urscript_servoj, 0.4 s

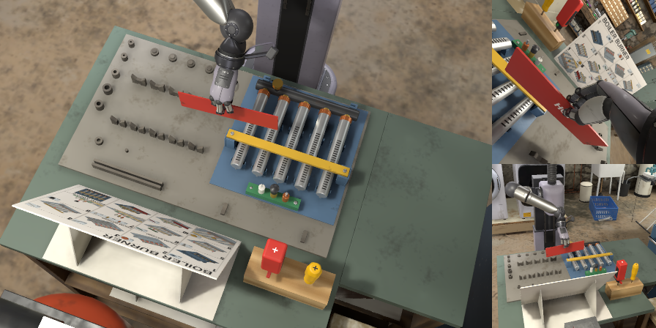R joints 123 30 56 111 72 58 -92, 516 -23 157, 0 1 -100, 100 0 0, 0, tips 13 34 104, 23 42 104, 5 43 105, -9 36 47. Torso joints 819. Base. Camera 1118 201 1344, -37 -11 -92, -33 94 3
servoj([2.1550, 0.5283, 0.9788, 1.9455, 1.2581, 1.0136, -1.6110])
rq_move(255)
set_thumb([0.013, 0.034, 0.104])
set_index([0.023, 0.042, 0.104])
set_middle([0.005, 0.043, 0.105])
set_ring([-0.009, 0.036, 0.047])
set_torso([0.819])
set_base([0.000, 0.000, 0.0000])

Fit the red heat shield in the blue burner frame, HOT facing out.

servoj([2.1759, 0.3412, 1.0967, 2.1142, 1.2625, 1.1633, -1.2805])
set_thumb([0.018, 0.064, 0.087])
set_index([0.016, 0.029, 0.097])
set_middle([0.004, 0.028, 0.096])
